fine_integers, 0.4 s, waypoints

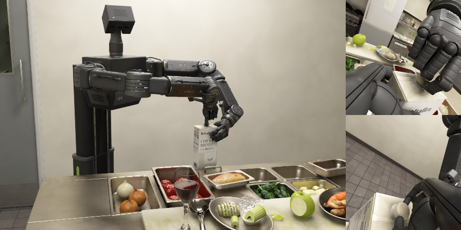R 500 72 198, 0 0 -100, -41 91 0, 13, tips 14 22 91, 14 56 92, 5 38 52, -8 36 47, -19 35 42. L 507 84 162, -60 -71 -37, -77 64 0, 54, tips 14 -8 105, 18 -76 107, 4 -74 106, -10 -74 103, -22 -75 92. Camera 1177 -1268 572, -52 82 -22, 84 54 2
50011,7155,19818,6590,-30705,64,1252,1432,2181,9065,1419,5590,9237,535,3795,5238,-817,3577,4652,-1861,3493,4243,50700,8433,16166,8435,-18119,5709,5439,1416,-807,10515,1823,-7596,10723,422,-7415,10580,-961,-7409,10264,-2215,-7465,9172

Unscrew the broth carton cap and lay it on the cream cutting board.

50015,7281,20127,11198,-29377,-16,0,1509,3388,8546,1740,4140,8556,534,3798,5231,-829,3505,4719,-1840,3493,4244,50701,8568,15926,8431,-18110,5697,3938,1064,-4524,9591,1741,-6882,10797,382,-6180,10424,-948,-6956,10260,-2315,-7365,9172
